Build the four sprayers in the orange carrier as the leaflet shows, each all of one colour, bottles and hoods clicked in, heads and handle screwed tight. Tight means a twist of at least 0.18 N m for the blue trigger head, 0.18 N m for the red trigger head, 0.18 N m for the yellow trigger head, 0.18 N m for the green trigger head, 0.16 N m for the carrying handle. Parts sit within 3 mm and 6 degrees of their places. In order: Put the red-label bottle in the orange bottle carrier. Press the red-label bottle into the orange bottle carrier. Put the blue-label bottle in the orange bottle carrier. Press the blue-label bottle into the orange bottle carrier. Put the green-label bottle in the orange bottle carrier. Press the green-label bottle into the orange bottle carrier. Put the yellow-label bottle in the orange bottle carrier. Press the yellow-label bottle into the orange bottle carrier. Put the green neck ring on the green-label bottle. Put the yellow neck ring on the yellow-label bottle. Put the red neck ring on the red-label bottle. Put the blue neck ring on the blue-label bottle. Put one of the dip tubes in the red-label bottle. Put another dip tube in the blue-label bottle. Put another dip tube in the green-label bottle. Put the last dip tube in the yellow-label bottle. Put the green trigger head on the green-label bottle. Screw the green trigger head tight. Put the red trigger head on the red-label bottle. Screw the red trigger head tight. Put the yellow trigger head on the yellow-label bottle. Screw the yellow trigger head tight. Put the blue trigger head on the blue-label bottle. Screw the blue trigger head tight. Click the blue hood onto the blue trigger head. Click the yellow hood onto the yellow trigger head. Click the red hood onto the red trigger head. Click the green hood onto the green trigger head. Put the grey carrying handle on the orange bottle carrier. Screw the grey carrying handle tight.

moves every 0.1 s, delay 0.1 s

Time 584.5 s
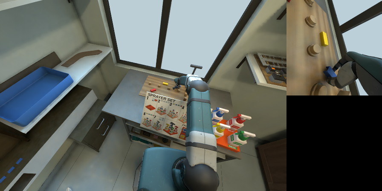C552 R585704435534594508478500597008t515530624i515562625m507544573e562601334

Rt502518494i503483494m500500497
Rt501517495m500500497
Rm500500497
R501498499
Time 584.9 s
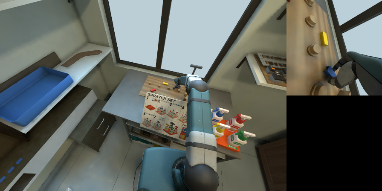C552 R585704435534594508478500597007t515531624i516562625m507544569e562601334

R502490498m500500497
R505480495500501500500
R513473487500503500500m500500497
R521468479500504500500
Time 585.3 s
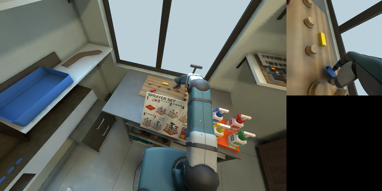C552 R586700434534594508478500598007t515531624i516562625m507544566e563597333

R526466474500505500500
R529464471499506500500t502517494m500501499
R530465470499506500500
R531466468499506500500
